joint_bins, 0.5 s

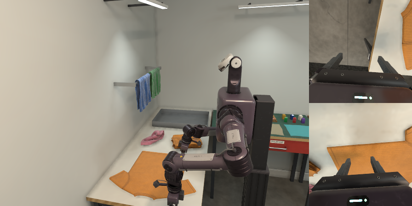R joints -6 17 -40 124 3 -98 40, 355 -59 871, 22 0 -97, 0 100 0, 61. L joints -50 82 31 113 -74 -12 106, 317 436 874, 0 0 -100, 0 -100 0, 110. Torso joints 774. Base. Camera 151 1306 1713, 26 -92 -31, -96 -26 -4

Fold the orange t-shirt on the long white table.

76 189 155 153 138 202 130 89 128 128 128 127 129 128 128 255 128 128 128 128
